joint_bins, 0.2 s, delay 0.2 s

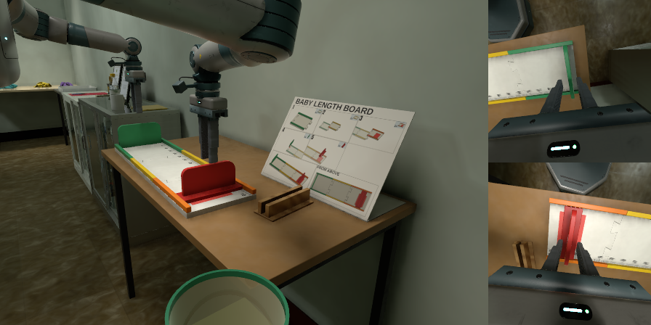R joints 77 11 -97 98 -104 83 -97, 530 44 129, 0 0 -100, -9 100 0, 36. L joints 45 84 -55 87 87 -79 7, 469 686 177, 0 -1 -100, -9 100 -1, 36. Torso joints 826. Base. Camera 204 -731 383, 47 83 -31, 87 -49 1

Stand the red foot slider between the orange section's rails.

131 128 131 129 132 131 129 71 128 128 128 128 128 128 128 71 128 128 128 128
